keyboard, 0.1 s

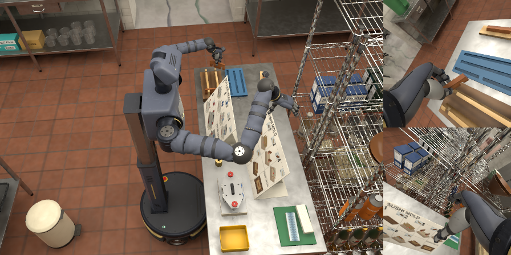R 374 1270 1050, 0 100 0, 100 0 4, 96, tips 15 -12 123, 21 106 124, 4 106 125, -13 107 122, -28 104 102. L 106 1615 1784, -2 98 -21, -54 -19 -82, 6, tips 15 -36 125, 21 -58 124, 3 -57 122, -10 -40 67, -21 -39 60. Base. Camera 1758, -4 79 61, 100 5 0

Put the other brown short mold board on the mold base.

L> a6 r1 k1 q4 j1 x6
